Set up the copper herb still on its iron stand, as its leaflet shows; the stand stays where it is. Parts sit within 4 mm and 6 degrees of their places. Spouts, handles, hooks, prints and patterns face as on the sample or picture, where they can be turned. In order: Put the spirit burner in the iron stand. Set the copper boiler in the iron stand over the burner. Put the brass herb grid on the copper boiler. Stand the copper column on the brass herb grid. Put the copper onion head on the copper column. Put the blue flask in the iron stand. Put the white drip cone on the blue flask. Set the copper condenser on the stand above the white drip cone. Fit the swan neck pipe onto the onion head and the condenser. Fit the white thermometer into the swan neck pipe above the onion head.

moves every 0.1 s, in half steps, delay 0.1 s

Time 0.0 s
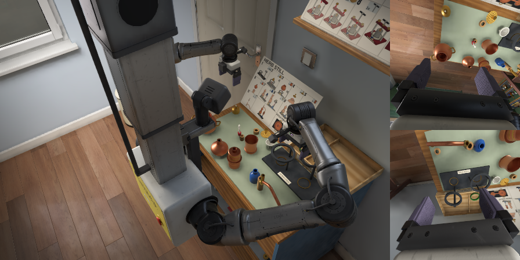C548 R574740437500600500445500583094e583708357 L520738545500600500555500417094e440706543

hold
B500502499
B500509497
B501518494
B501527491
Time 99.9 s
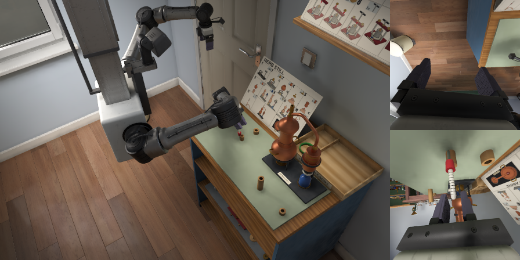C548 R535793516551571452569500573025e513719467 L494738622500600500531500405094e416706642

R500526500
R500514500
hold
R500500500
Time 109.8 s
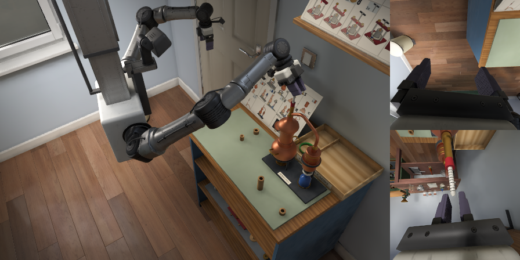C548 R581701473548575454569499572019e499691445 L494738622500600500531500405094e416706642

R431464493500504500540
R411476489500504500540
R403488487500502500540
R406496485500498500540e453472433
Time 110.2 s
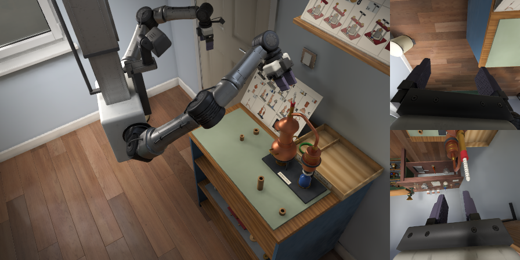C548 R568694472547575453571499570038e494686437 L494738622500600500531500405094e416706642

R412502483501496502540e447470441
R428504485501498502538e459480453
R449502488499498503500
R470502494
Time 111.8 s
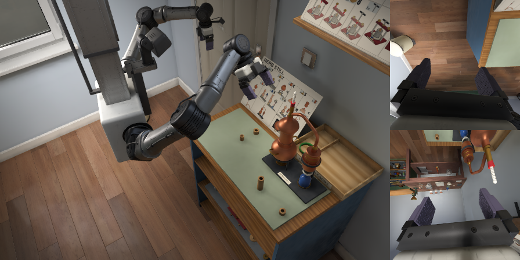C548 R545694467548575454569500572094e482681421 L494738622500600500531500405094e416706642

done
